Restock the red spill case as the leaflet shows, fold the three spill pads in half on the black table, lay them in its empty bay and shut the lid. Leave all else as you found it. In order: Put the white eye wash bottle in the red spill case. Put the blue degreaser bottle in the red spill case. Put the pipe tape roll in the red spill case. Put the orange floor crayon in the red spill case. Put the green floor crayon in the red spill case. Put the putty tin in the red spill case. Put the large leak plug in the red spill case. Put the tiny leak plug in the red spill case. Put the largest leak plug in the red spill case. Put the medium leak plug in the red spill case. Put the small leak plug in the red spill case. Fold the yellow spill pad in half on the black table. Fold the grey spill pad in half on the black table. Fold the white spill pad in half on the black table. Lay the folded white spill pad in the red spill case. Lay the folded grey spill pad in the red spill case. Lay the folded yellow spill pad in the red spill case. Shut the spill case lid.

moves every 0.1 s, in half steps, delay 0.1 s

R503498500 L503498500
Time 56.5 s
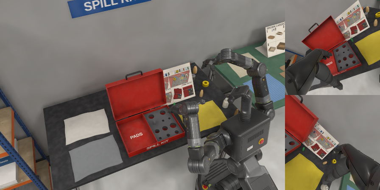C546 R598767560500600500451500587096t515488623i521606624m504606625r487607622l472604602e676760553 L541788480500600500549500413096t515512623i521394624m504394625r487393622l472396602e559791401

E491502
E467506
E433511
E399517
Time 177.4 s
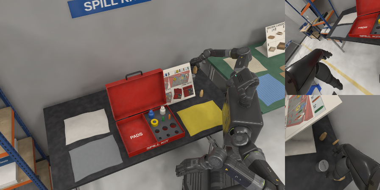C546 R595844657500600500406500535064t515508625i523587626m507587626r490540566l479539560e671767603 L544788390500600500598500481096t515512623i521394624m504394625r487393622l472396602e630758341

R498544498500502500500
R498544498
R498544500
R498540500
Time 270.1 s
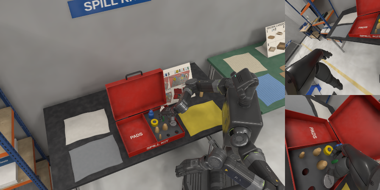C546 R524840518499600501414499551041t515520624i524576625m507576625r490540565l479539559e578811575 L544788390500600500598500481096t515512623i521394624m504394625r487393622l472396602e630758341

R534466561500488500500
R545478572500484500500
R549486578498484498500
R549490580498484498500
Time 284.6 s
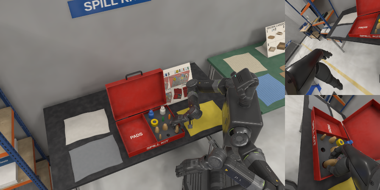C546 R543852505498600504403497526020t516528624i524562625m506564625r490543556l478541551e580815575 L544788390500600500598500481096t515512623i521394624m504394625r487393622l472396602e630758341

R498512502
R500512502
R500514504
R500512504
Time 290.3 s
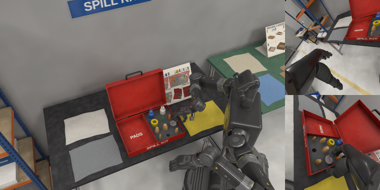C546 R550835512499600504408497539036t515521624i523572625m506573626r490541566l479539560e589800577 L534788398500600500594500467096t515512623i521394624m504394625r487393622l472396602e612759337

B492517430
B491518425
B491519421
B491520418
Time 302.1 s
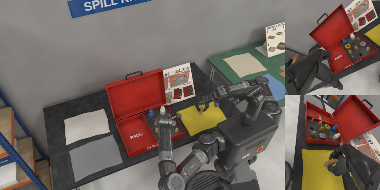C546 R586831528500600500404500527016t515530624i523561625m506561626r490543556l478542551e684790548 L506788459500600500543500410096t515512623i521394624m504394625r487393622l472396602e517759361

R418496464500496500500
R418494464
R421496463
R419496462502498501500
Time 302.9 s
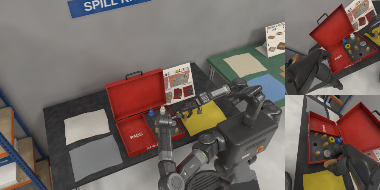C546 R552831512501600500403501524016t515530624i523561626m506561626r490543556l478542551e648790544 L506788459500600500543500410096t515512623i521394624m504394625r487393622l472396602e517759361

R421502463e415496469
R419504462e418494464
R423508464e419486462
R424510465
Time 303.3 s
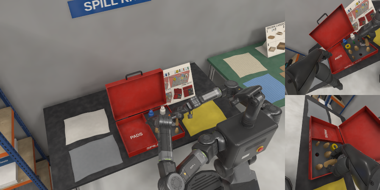C546 R537832504501600500403501524016t515530624i523561625m506561626r490543556l478542551e632788538 L506788459500600500543500410096t515512623i521394624m504394625r487393622l472396602e517759361

R435518470
R453526477
R470532487
R483530493
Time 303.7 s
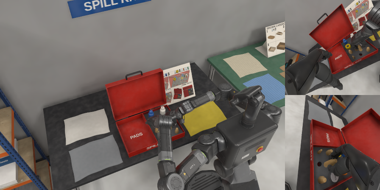C546 R528837500501600500403501524016t515530624i523561625m506561626r490543556l478542551e623790531 L506788459500600500543500410096t515512623i521394624m504394625r487393622l472396602e517759361

R492520497
hold
hold
R502498501
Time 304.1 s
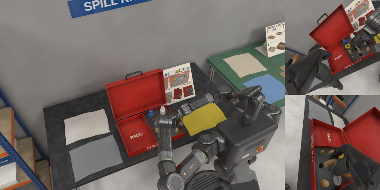C546 R527839499500600500403500524016t515530624i523561625m506561626r490543556l478542551e622792530 L506788459500600500543500410096t515512623i521394624m504394625r487393622l472396602e517759361

hold
hold
hold
hold
R503498502
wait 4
R503502499
R503506499
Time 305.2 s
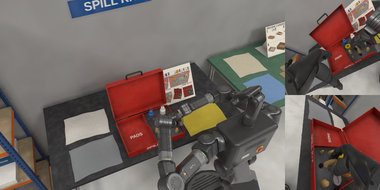C546 R527839499500600500403500524016t515530624i523561625m506561626r490543556l478542551e622792530 L506788459500600500543500410096t515512623i521394624m504394625r487393622l472396602e517759361

R503510499502500501500
R502512501
R500512500
R500510500t500511497i499494498
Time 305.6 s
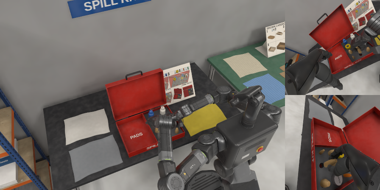C546 R527842499500600501403500524016t515530624i523561625m506561626r490543556l478542551e622793530 L506788459500600500543500410096t515512623i521394624m504394625r487393622l472396602e517759361

R500510500
R502512501
R502512501502500501500
R503510499
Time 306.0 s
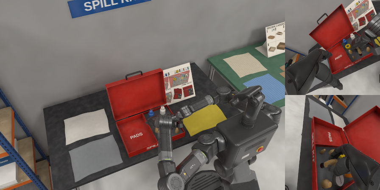C546 R527844499500600501403499524016t514530624i523560625m506561626r490543556l478542551e622795529 L506788459500600500543500410096t515512623i521394624m504394625r487393622l472396602e517759361

R503510499
R502510501
R502510501
R502510501502500501500
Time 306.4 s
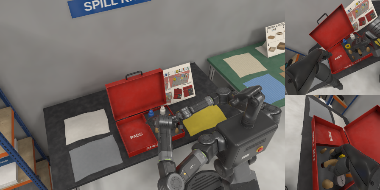C546 R527846499499600501403499524016t514530624i523560625m506561626r490543556l478542551e622796529 L506788459500600500543500410096t515512623i521394624m504394625r487393622l472396602e517759361

R502512501
R502512501e498500496
R502512501
R500510500
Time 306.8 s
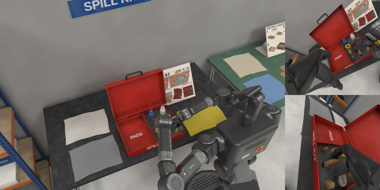C546 R527849499499600502403498524016t514530624i523560625m506561626r490543556l478542551e623796529 L506788459500600500543500410096t515512623i521394624m504394625r487393622l472396602e517759361

R500510500
R502510501501500503500e502522494
R502510501e503528492
R503512502e503528492
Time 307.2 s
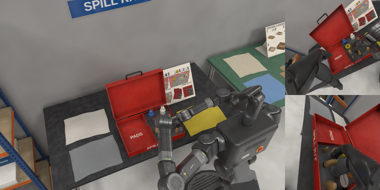C546 R527851499498600502403497524016t514530624i523560625m506561626r490543556l478542551e623800528 L506788459500600500543500410096t515512623i521394624m504394625r487393622l472396602e517759361

R502510501e498518492
R502512501
R502510501
R502510501
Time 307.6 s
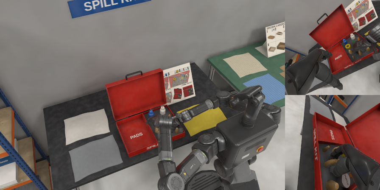C546 R527854499498600502403497524016t514530624i523560625m506561626r490543556l478542551e624803527 L506788459500600500543500410096t515512623i521394624m504394625r487393622l472396602e517759361

R502510501
R502512501
R502512501
R502512501
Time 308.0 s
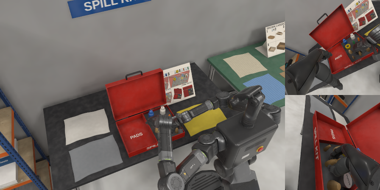C546 R527856499498600503403497524016t514530624i523560625m506561626r490543556l478542551e624804527 L506788459500600500543500410096t515512623i521394624m504394625r487393622l472396602e517759361

R502510501
R502510501
R502510501
R502510501
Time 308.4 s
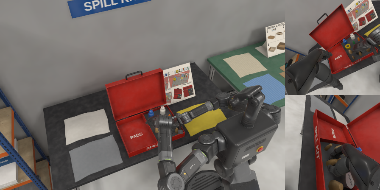C546 R527858499498600503403497524016t514530624i523560625m506561626r490543556l478542551e624805526 L506788459500600500543500410096t515512623i521394624m504394625r487393622l472396602e517759361

Rt502511497
hold
R502498501
hold
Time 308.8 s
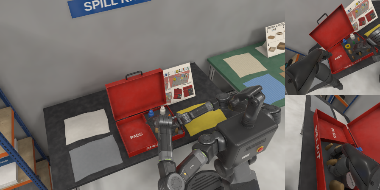C546 R527859499498600503403497524016t515530624i523560625m506561626r490543556l478542551e624805526 L506788459500600500543500410096t515512623i521394624m504394625r487393622l472396602e517759361

hold
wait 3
Rt500506499i499496499m500496499
Rt500501500i500499500m500499500
Rt500499500i500501500m500501500
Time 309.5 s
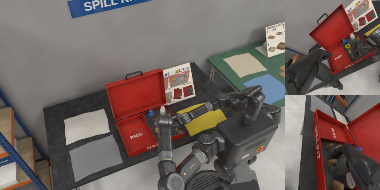C546 R527858499498600503403497524017t515529624i523560625m506561626r490543556l478542551e624805526 L506788459500600500543500410096t515512623i521394624m504394625r487393622l472396602e517759361

Rt500499500i500502500m500502500
Rt500498500i500503500m500503500
Rt500498500i500503500m500503500
Rt500493500i500508500m500508500r500498502l500499501
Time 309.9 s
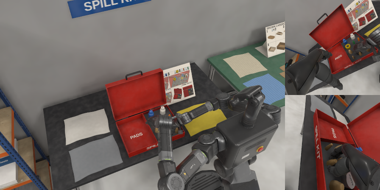C546 R527859499498600503403497524022t515527624i523563626m506564626r490543556l478542551e624805526 L506788459500600500543500410096t515512623i521394624m504394625r487393622l472396602e517759361

Rt500495500m500507499r500498506l501498505
Rt500497500r500500505l500498503
Rr500499504l501498505
Rr500500502l500500503
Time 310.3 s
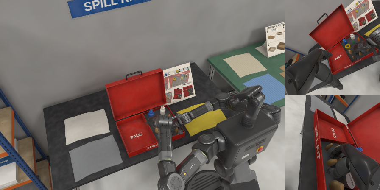C546 R527859499498600503403497524033t515522624i523570626m506571625r490541561l478540555e624805526 L506788459500600500543500410096t515512623i521394624m504394625r487393622l472396602e517759361

Rr500500502
Rm501500500r500500502l500500502
Rr500500502
Rr500500502
Rr500500502l501500501
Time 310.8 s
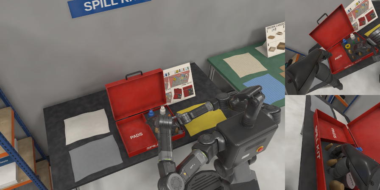C546 R527859499498600503403497524033t515522624i523570626m507571625r490541565l478540559e624805526 L506788459500600500543500410096t515512623i521394624m504394625r487393622l472396602e517759361

R502496501
R502488501
R502478501
R502468501l500499500
R501462503
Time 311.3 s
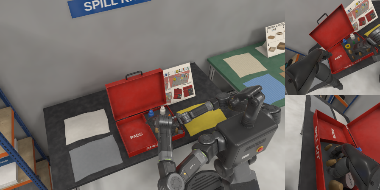C546 R527856499498600503403497524033t515522624i523570626m507571625r490541566l479540559e624804527 L506788459500600500543500410096t515512623i521394624m504394625r487393622l472396602e517759361

R501460503
R502460501
R502460501
R503462502
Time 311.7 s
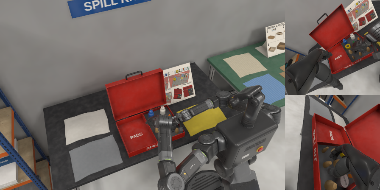C546 R527848499498600503403497524033t515522624i523570626m507571625r490541566l479539559e623801528 L506788459500600500543500410096t515512623i521394624m504394625r487393622l472396602e517759361

R502470501
R502480501
hold
R502494501
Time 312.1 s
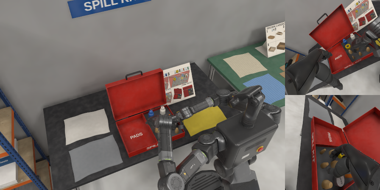C546 R527844499498600503403497524033t515522624i523570626m507571625r490541566l479539559e623799528 L506788459500600500543500410096t515512623i521394624m504394625r487393622l472396602e517759361

hold
R502498501
hold
Lr500501500
Li501500500m501500500r500518501l500505503
Li502500500r501547490l503533506
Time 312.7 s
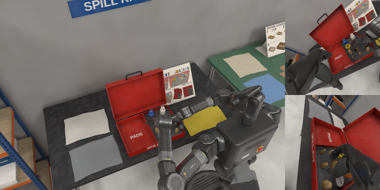C546 R527844499498600503403497524033t515522624i523570626m507571625r490541566l479539559e623799528 L506788459500600500543500410096t515512623i522394624m504394625r487403623l472398604e517759361

Lm502500500r502563461l507560489
Li502500500r502546449l507559460
Lr501520456l502532454
Ll501506468
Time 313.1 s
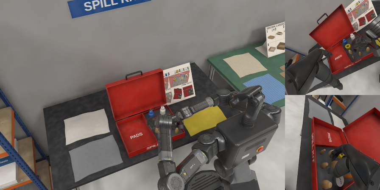C546 R527844499498600503403497524033t515522624i523570626m507571625r490541566l479539559e623799528 L506788459500600500543500410096t515512623i524395624m506394625r489459571l478462567e517759361

Lr501501493l501499491
Rt500498500i500502500m500502500 Lt500498501i500505501m500502500r501500497l501500496
R502492501t500493500i500508500m500508500 L504500508500504500500t500493501i500511501m500508500
R503486502t500487500i500513500m500513500 L508504513500508500500t500489501i500514501m500512500
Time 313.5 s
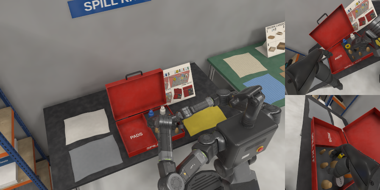C546 R527843499498600502403497524037t515521624i523573626m507573625r490541566l479539559e623798528 L506788459500600500542500409096t515510624i524400625m506396625r490460566l479461561e517759361

R504478505i500512500 L510510521500514500500t500488501i500512500m500512500
R506476509 L512514528500518500500t500487500i500510500m500512500
R513474516498498499500e507480512 L517518536500524500500t500489500i500504500m500511500
R521478522498496499500 L521520544500530500500t500495500i500504500m500505500
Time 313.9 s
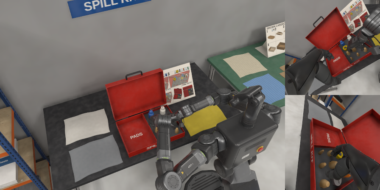C546 R528839500498600502403498524059t515510624i523584626m507584625r490541566l479539559e624796530 L508791463500600500532500405066t515494624i524414626m506412625r490460566l479461560e513760364

R529482532498494499500 L523522547500532500500i500500499m501500500
R536492536498492499500 L523522547500532500500t500493500i500504500m500502500r500500499l500499499
R537494542500492500500e539484529 L522522546500532500500t500499500i500501500m500502500r499500500
R538496540500492500500e540480530 L523524547500534500500t500495500i500504500m500504500
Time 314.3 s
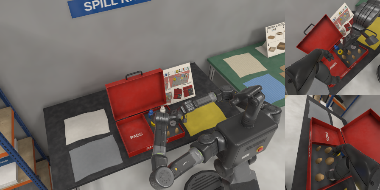C546 R534837508498600502402498519060t515510624i523585626m507584625r490541566l479539559e631794535 L512796473501600500508500400059t515490625i524416625m506415625r490460565l478461559e506764373

R537496542500492500500 L522522546502534501500t500502500i500499500m500501500r500500501
R539500541498492499500 L523524545502532501500t500501500i500499500
R539498541498492499500 L526524544500532500500
R539498541498492499500 L531524543499532502500
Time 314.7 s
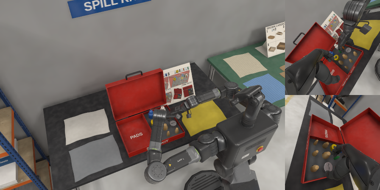C546 R541837515499600501401499513060t515510624i523585626m507584625r490541566l479539559e639792540 L516801482500600500486500401059t515490625i524416625m506416625r490460566l478460559e499770383

R539498541498492499500 L541526540499532502500
R539496541498492499500 L547528537502530501500
R539496541498492499500 L554530534500528500500
R539498541500492500500 L562530533500526500500
